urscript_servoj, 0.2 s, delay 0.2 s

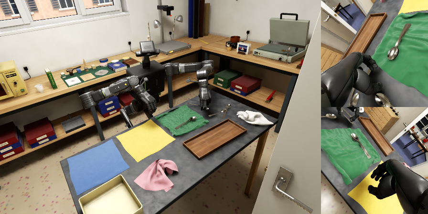R joints 123 68 -84 138 87 -79 53, 385 -195 116, 0 0 -100, 94 33 0, 21, tips 15 29 124, 21 64 125, 4 65 125, -12 65 121, -28 66 110. L joints 107 44 -83 102 83 -72 27, 541 131 72, -8 6 -100, -83 55 10, 43, tips 15 -18 124, 24 -76 125, 7 -75 125, -10 -40 66, -22 -39 60. Torso joints 177. Base. Camera 1319 -738 823, -70 46 -54, 59 80 -8
servoj([2.1418, 1.1943, -1.4695, 2.4109, 1.5146, -1.3724, 0.9318]) # right
rq_move(200) # right
set_thumb([0.015, 0.029, 0.124]) # right
set_index([0.021, 0.064, 0.125]) # right
set_middle([0.004, 0.065, 0.125]) # right
set_ring([-0.012, 0.065, 0.121]) # right
set_little([-0.028, 0.066, 0.110]) # right
servoj([1.8641, 0.7668, -1.4534, 1.7828, 1.4568, -1.2541, 0.4659]) # left
rq_move(142) # left
set_thumb([0.015, -0.018, 0.124]) # left
set_index([0.024, -0.076, 0.125]) # left
set_middle([0.007, -0.075, 0.125]) # left
set_ring([-0.010, -0.040, 0.066]) # left
set_little([-0.022, -0.039, 0.060]) # left
set_torso([0.177])
set_base([0.000, 0.000, 0.0000])

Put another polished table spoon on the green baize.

servoj([2.1433, 1.1936, -1.4685, 2.4105, 1.5160, -1.3738, 0.9318]) # right
rq_move(201) # right
set_index([0.021, 0.065, 0.125]) # right
set_little([-0.028, 0.066, 0.109]) # right
servoj([1.8273, 0.8679, -1.4205, 1.7707, 1.6394, -1.1952, 0.0525]) # left
rq_move(141) # left
set_little([-0.021, -0.039, 0.060]) # left
set_base([0.000, 0.000, -0.0001])
